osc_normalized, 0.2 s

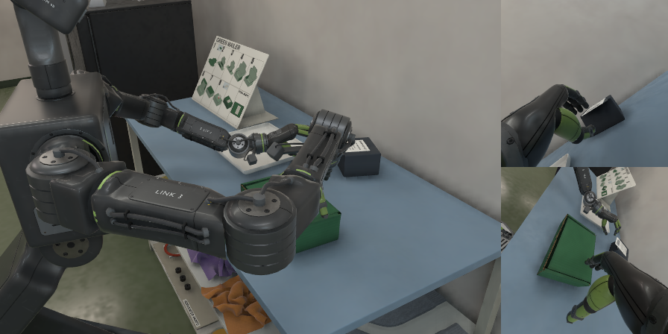R 509 -109 910, 10 -10 -99, 12 99 -9, 96, tips 15 -12 123, 21 105 124, 4 106 125, -13 107 121, -28 104 102. L 655 263 836, 82 -18 -54, -54 9 -84, 36, tips 15 -21 125, 21 -72 126, 4 -72 125, -12 -73 122, -27 -75 109. Base. Camera 171 -850 1437, 22 85 -48, 96 -27 -3

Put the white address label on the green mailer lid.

[0.000, 0.000, 0.000, 0.000, 0.000, 0.000, -1.00, 0.000, 0.000, 0.000, 0.000, 0.000, 0.000, 0.000, 0.000, 0.000, 0.000, 0.000, 0.000, 0.000, 0.000, 0.000, 0.033, 0.003, -0.022, 0.010, -0.014, -0.007, 0.25, 0.000, 0.000, 0.000, 0.000, 0.000, 0.000, 0.000, 0.000, 0.000, 0.000, 0.000, 0.000, 0.000, 0.000, 0.000, 0.000, 0.000, 0.000]
